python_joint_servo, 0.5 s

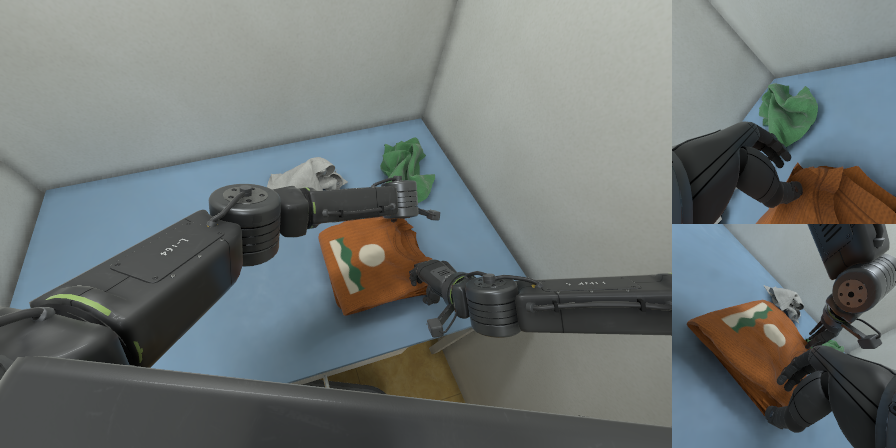R joints 71 57 -123 131 4 -52 84, 356 -150 898, 0 0 -100, 89 45 0, 28, tips 13 19 104, 18 59 105, 3 60 106, -11 60 102, -23 62 92. L joints 60 -5 -94 54 27 -58 78, 573 -100 865, 0 0 -100, -100 6 0, 27, tips 13 -19 105, 17 -59 105, 3 -59 105, -11 -59 102, -23 -61 92. Torso joints 839. Base. Head 6 57. Camera 123 5 1495, 53 5 -84, 10 -100 0
right.servo_j([1.237, 1.000, -2.141, 2.286, 0.069, -0.905, 1.471])
right.gripper.move(0.028)
right.move_thumb(0.013, 0.019, 0.104)
right.move_index(0.018, 0.059, 0.105)
right.move_middle(0.003, 0.060, 0.106)
right.move_ring(-0.011, 0.060, 0.102)
right.move_little(-0.023, 0.062, 0.092)
left.servo_j([1.048, -0.089, -1.649, 0.941, 0.480, -1.012, 1.360])
left.gripper.move(0.027)
left.move_thumb(0.013, -0.019, 0.105)
left.move_index(0.017, -0.059, 0.105)
left.move_middle(0.003, -0.059, 0.105)
left.move_ring(-0.011, -0.059, 0.102)
left.move_little(-0.023, -0.061, 0.092)
torso.move(0.839)
base.move(0.000, 0.000, 0.000)
head.move(0.098, 1.001)

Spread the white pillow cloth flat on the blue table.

right.servo_j([1.257, 0.998, -2.132, 2.324, 0.101, -0.939, 1.459])
right.move_thumb(0.013, 0.018, 0.105)
right.move_index(0.018, 0.060, 0.105)
right.move_middle(0.003, 0.060, 0.105)
left.servo_j([1.057, -0.087, -1.640, 0.933, 0.491, -1.007, 1.342])
left.gripper.move(0.026)
left.move_thumb(0.013, -0.020, 0.105)
left.move_index(0.018, -0.059, 0.105)
left.move_ring(-0.011, -0.059, 0.103)
